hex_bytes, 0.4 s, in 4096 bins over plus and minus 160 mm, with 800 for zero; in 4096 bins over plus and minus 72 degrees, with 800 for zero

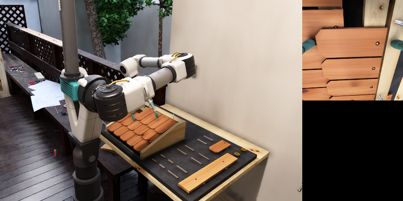R 2 619 1272, 39 92 -2, 91 -38 14, 158, tips 0 -85 199, 74 43 199, -75 43 199. Base. Camera 764, 1 39 92, 100 -3 0

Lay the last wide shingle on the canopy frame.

71C94570480B7F67FB1718007F380080F7FE801800800800800800800
